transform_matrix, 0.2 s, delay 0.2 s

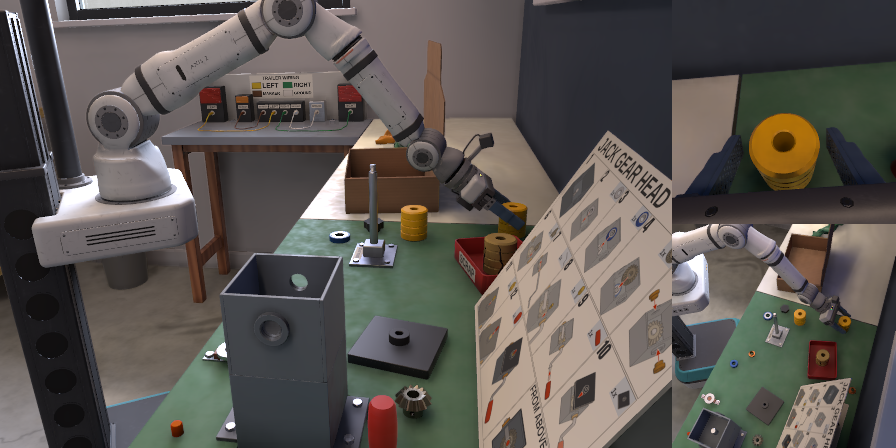R 767 -347 42, 68 -42 -60, -53 -85 1, 76. Camera 67 -1211 421, 32 88 -34, 93 -36 -4
matrix: 0.514 -0.525 0.678 0.767 -0.312 -0.851 -0.423 -0.347 0.799 0.006 -0.601 0.042; gripper: 0.076

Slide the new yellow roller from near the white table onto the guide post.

matrix: 0.514 -0.526 0.678 0.766 -0.312 -0.851 -0.423 -0.348 0.799 0.006 -0.602 0.041; gripper: 0.037
